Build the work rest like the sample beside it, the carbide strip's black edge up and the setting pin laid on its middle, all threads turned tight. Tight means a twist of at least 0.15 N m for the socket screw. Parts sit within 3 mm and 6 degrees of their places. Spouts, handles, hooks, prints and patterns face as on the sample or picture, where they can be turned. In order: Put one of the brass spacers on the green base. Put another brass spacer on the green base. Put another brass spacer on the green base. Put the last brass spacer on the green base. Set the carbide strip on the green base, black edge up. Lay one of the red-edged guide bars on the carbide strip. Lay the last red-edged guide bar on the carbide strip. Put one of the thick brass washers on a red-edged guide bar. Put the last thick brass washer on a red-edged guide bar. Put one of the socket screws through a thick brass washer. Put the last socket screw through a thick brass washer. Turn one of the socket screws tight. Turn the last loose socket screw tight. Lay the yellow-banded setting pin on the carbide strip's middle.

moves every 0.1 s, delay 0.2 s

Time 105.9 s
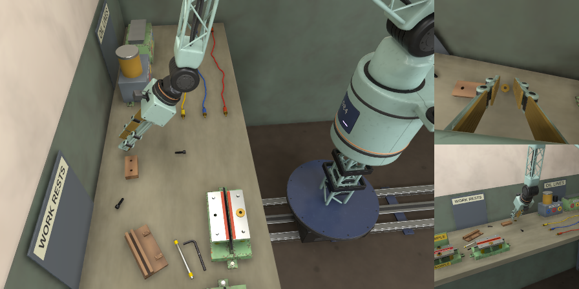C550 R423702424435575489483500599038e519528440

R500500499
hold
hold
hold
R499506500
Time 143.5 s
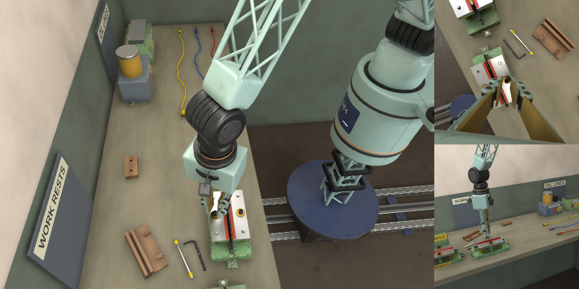C550 R501685349500600500409500541021e558506392

R504511509
R503508508
R499504506500499500500
R494502501500498500500
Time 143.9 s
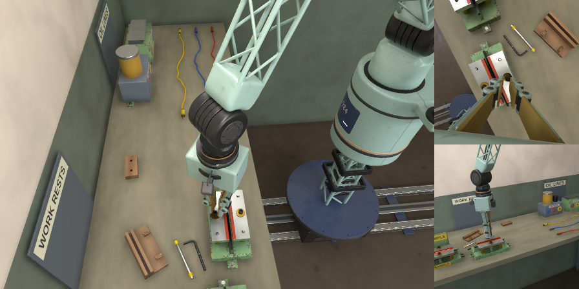C550 R503688352500600500409500541017e557507392

R490500487500498500500
R487500474
R494500477500498501500
R504500490
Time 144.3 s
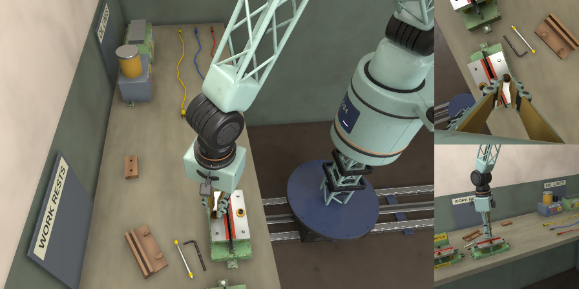C550 R500689348501600500408501539017e556509390

R512499511500498501500
R512500524
R507500524500498500500
R496500510
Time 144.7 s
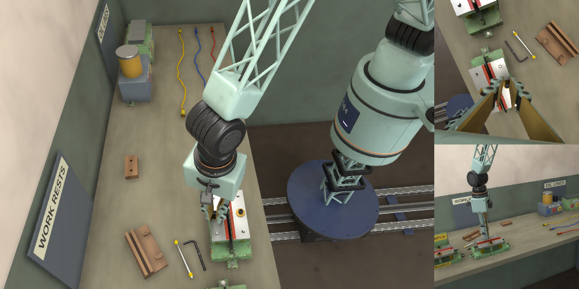C550 R502689351499600500407499537017e557507391

R488500489500498499500
R488501475501498499500
R495501476501498500500
R505501489
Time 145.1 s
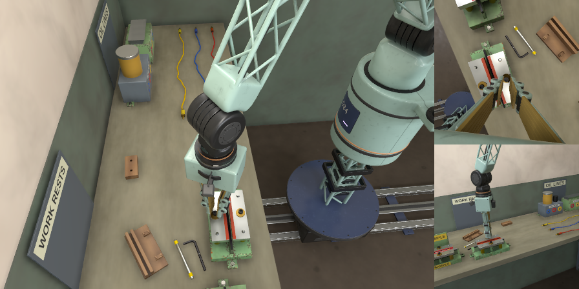C550 R501689350500600499406500534017e556507392

R511499511499498501500
R511499525
R505499524499498499500
R496500511500498499500
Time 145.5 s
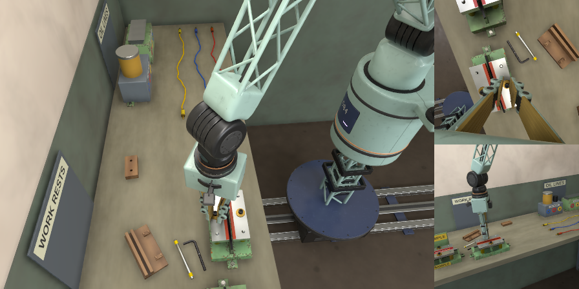C550 R502689350499600500405499531017e557507391

R489501489
R490500474501499499500
R496500475501498500500
R505500490500498501500
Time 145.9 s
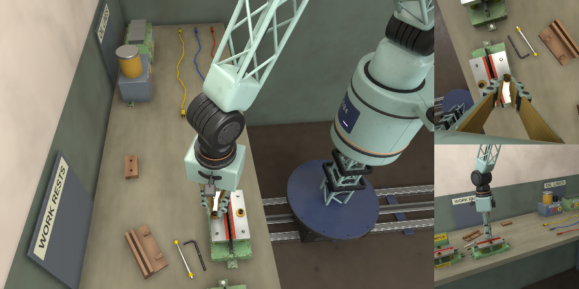C550 R500689348500600500404500529017e556509390

R511500512499498501500
R510500526
R504500524500499499500
R495500510501498499500
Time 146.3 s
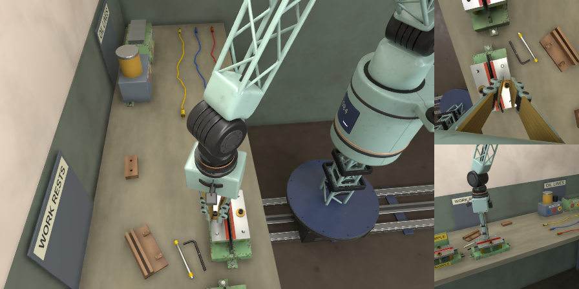C550 R502689351499600499403499526017e557507391

R490501488501498499500
R491501474501498499500
R498502476
R506501491500498501500
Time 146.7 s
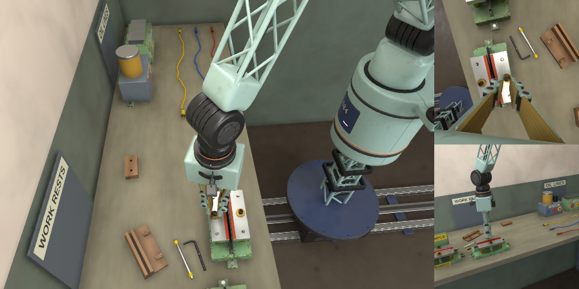C550 R500689348501600500403501523017e556509390

R510499513
R509500526499498501500
R503499524500498499500
R494499510
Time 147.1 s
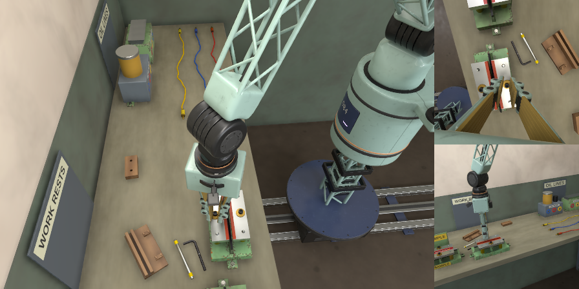C550 R502689351498600499402499520017e557507391

R490500488501499499500
R493501474501498500500
R499501475500498501500
R506501491500498501500
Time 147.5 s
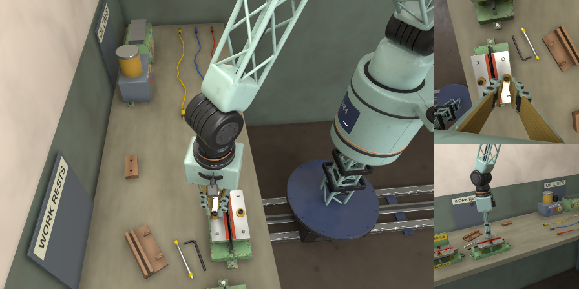C550 R500689348500600500402500518017e556509390

R509500513
R508499526499498500500
R504501523
R499501508500498499500
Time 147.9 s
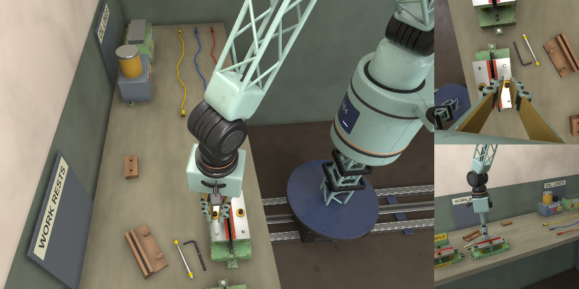C550 R502689350499600500401499515017e557507391

R497501494
R497500489501498499500
R499500491
hold
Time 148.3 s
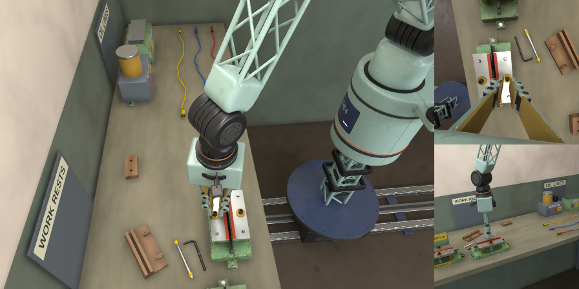C550 R502689351500600500401500513016e556507392

hold
hold
R500500500500512500500
R500500500500521500500
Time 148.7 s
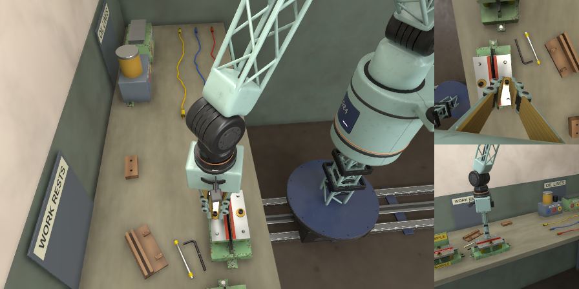C550 R501689349500600500401500512016e556508391

R500500500500516500490
hold
hold
R500500500500500500500
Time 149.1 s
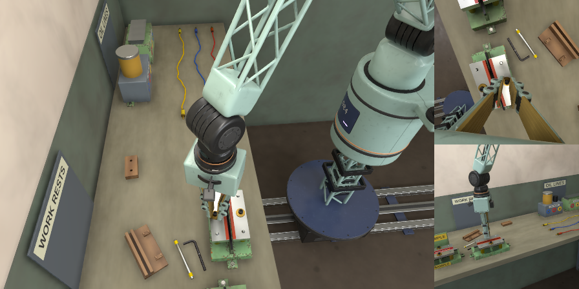C550 R501689349500600500405500532012e556508391

hold
R500500500500500500496
R500500500500507500500
R500500500500519500500
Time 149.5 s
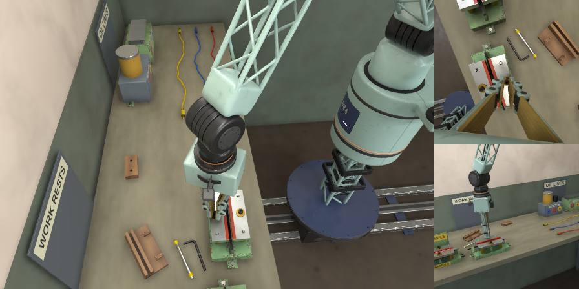C550 R501689349500600500405500532010e556508391

R500500500500529500500
R500500500500532500500
R500500500500531500500
R500500500500531500500
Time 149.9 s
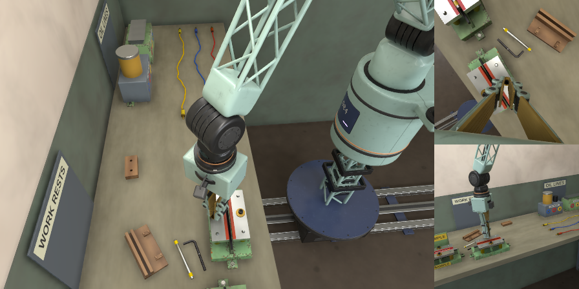C550 R501689349500600500423500564010e556508391

R500500500500532500500
R500500500500532500500
R500500500500525500500
hold
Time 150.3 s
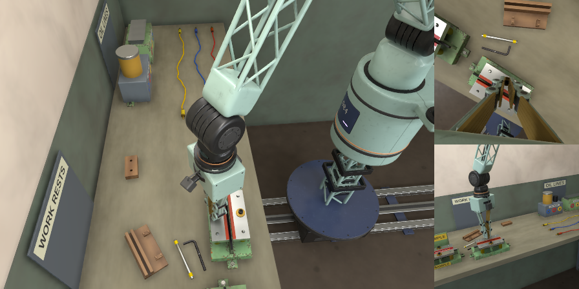C550 R501689349500600500455500589010e556508391

hold
R500500500500500500500
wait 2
R500500500500514500500
R500500500500528500500
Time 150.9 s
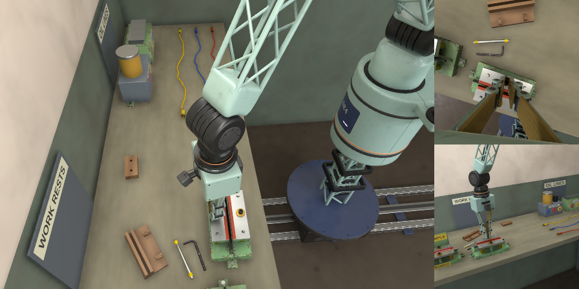C550 R501689349500600500470500596010e556508391

R500500500500533500500
R500500500500533500500
R500500500500534500500
R500500500500532500500
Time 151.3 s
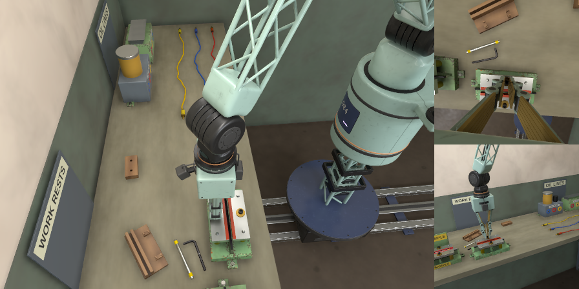C550 R501689349500600500502500600010e556508391

R500500501500519500500
R500499501500507500500
hold
hold
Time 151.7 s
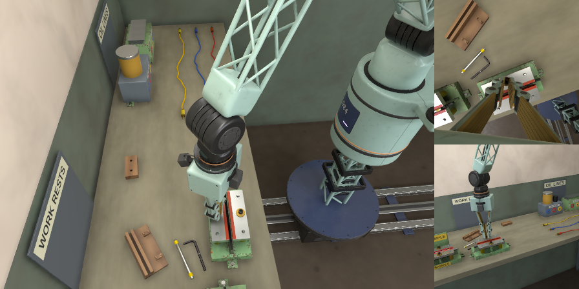C550 R501689349500600500543500590010e556508391

R500499500500513500500
R500499500500527500500
R500499501500533500500
R500499501500533500500
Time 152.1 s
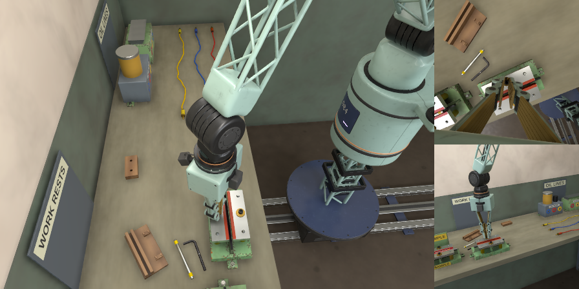C550 R501689349500600500550500587010e556508390

R500499501500534500500
R500499501500531500500
R500499501500520500500
hold
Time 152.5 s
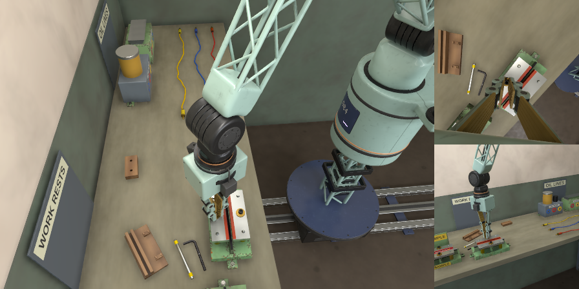C550 R501689349500600500585500552010e556508391

hold
hold
R500499501500513500500
R500499501500527500500
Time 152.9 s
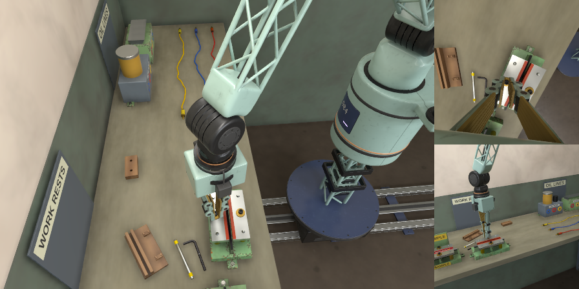C550 R501689349500600500593500536010e556508391

R500499501500533500500
R500499501500534500500
R500499501500534500500
R500499501500531500500
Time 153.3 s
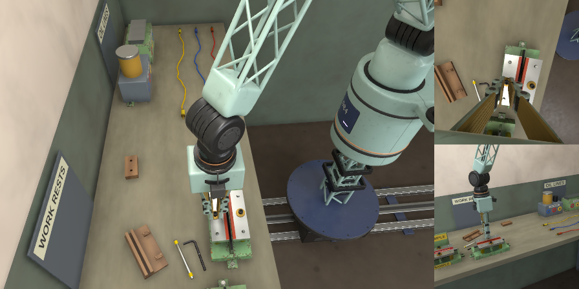C550 R501689349500600500600500505010e556508391

R500499501500520500500
hold
hold
hold
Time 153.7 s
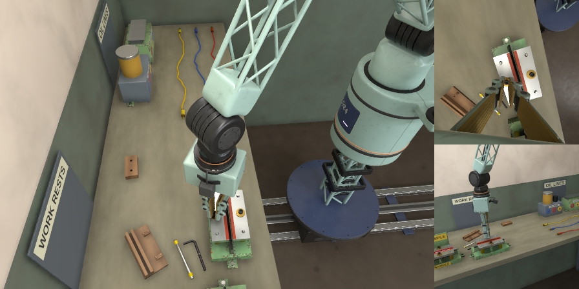C550 R501689349500600500593500464010e556508391

R501499501500500500510
hold
hold
hold
hold
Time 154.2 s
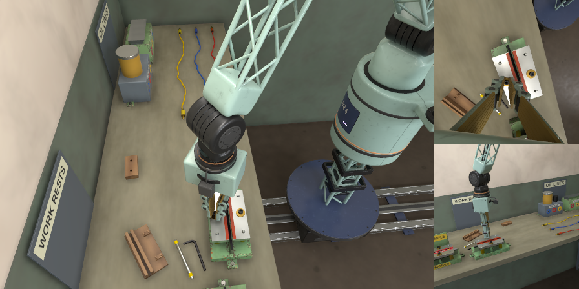C550 R501689349500600500593500463018e556508391

hold
R500500500500491500500
R500500500500475500500
R500500500500464500500
R499500500500460500500
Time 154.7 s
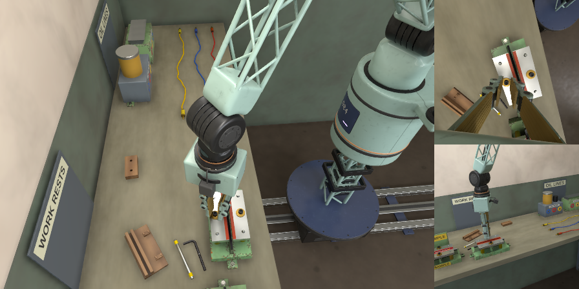C550 R501689349500600500596500472020e557508391

R499500500501459500500
R500500500501460500500
R501500499500460500500
R500500500500460500500
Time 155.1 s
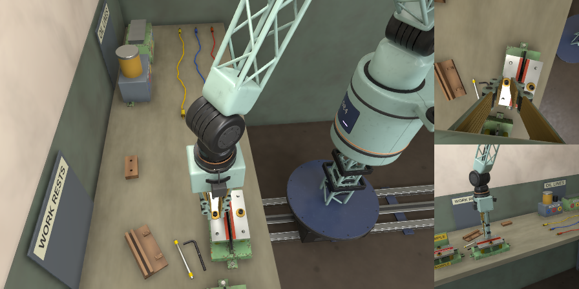C550 R501689350500600500597500523020e556508391

R500500500500460500500
R500500500500460500500
R500500500500459500500
R500500500500460500500
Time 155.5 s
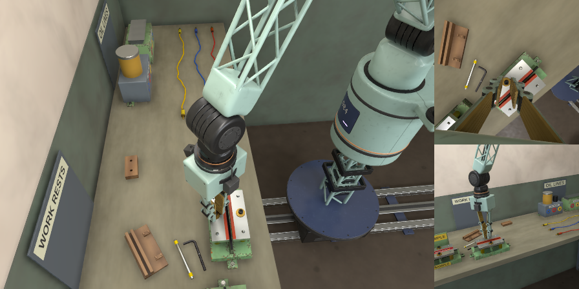C550 R501689349500600500568500574020e557508391

R500500500500460500500
R500500500500460500500
R500500500500469500500
R500500500500484500500
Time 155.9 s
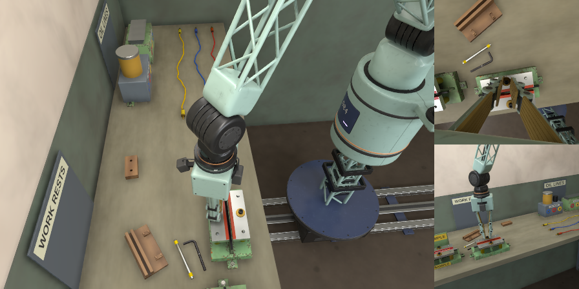C550 R501689349500600500514500599020e557508391

hold
hold
R500501500500501500486
hold
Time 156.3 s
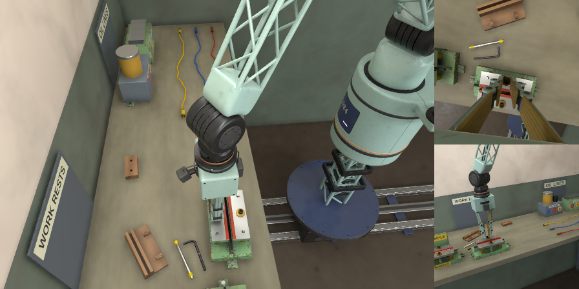C550 R501689349500600500485500599020e557508391

R500500500
hold
hold
hold
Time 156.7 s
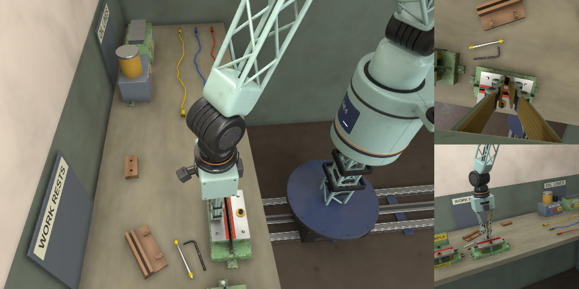C550 R501689349500600500485500599010e556508391

R500499500500508500500
R500499500500521500500
R500499500500531500500
R500499500500534500500
